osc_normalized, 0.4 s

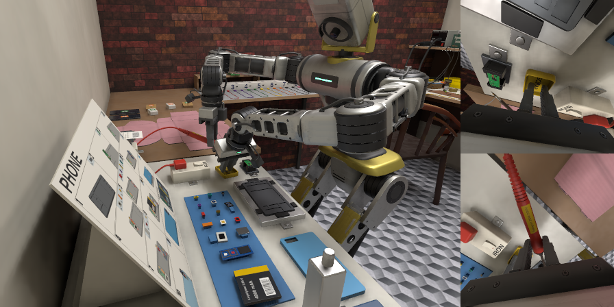R 426 -133 72, 1 -1 -100, -65 -76 0, 22. L 419 -33 22, 3 -53 -85, 100 7 0, 14. Base. Camera 743 719 409, -38 -84 -39, -91 41 0

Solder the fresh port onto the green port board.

[0.000, 0.000, 0.000, 0.000, 0.000, 0.000, 1.00, 0.000, 0.000, 0.043, 0.000, 0.000, 0.000, 0.74, 0.000, 0.000, 0.000]
